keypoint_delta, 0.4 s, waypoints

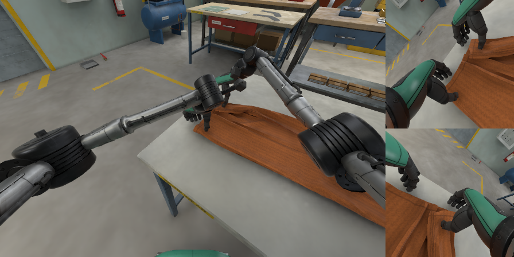R 104 394 515, -3 99 -11, -80 5 60, 50, tips 15 14 125, 21 80 126, 4 79 125, -13 80 121, -28 82 109. L 35 392 388, 13 99 -1, 40 -6 -91, 50, tips 15 -14 124, 21 -79 125, 4 -80 125, -12 -80 122, -28 -82 109. Base. Head 0 36. Camera 420, 0 74 67, 100 0 0

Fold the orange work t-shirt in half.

R500509500503500496497501502t500500500i500500500r500499500l500500500 L502510500498500496496500504t500500500i500501500m500501500r500500500l500500500 E500500
